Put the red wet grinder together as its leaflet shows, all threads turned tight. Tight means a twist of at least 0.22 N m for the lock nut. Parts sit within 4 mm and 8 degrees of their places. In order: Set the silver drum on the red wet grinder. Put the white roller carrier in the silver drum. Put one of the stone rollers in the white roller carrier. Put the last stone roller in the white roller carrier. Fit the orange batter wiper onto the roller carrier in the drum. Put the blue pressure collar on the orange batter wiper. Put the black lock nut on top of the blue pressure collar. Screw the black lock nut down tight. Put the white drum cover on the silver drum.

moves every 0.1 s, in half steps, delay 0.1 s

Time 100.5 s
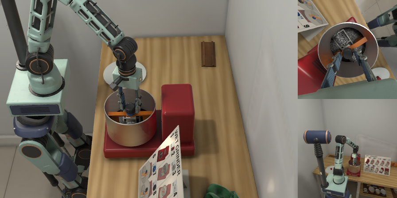C545 R475816552501600500402501522048e411697587

R500500500500388502500
R500500500500384502500
R500500500502386500500
R500500500502386500500
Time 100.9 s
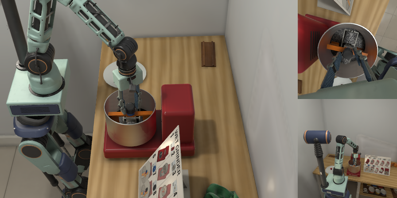C545 R475816552500600500420500440048e410697586

R500500500500388500500
R500500500500386500500
R500500500500384500500
R500500500500386500500
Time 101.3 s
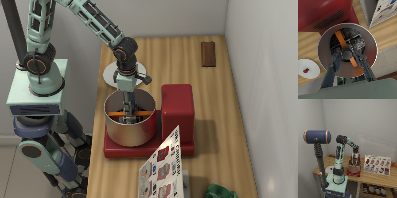C545 R475816552500600500491500400048e409697584

R500500500500384500500
R500500500500386500500
R500500500500386500500
R500500500500386500500
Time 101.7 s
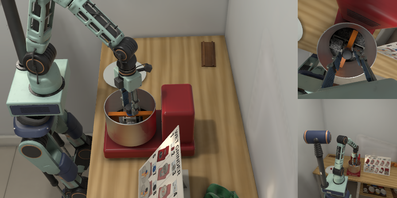C545 R475815552500600500570500428048e409697583

R500500500500386500500
R500500500500392500460
R500500500500432500460
R500500500500476500460
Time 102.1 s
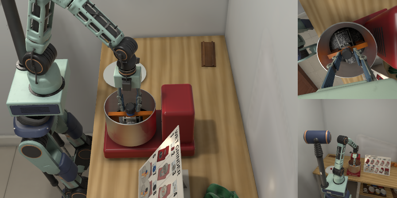C545 R475815552500600500600500499045e408697582

R500500500500496500460
hold
hold
R502500500500510500500
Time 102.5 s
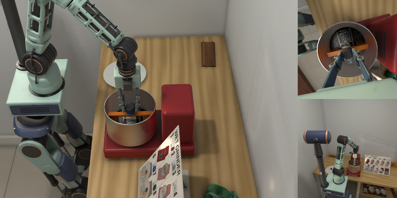C545 R475815552500600500600500504036e408697581

R502500500500550500500
R502500500500590500500
R502500500500612500500
R502500500500616500500
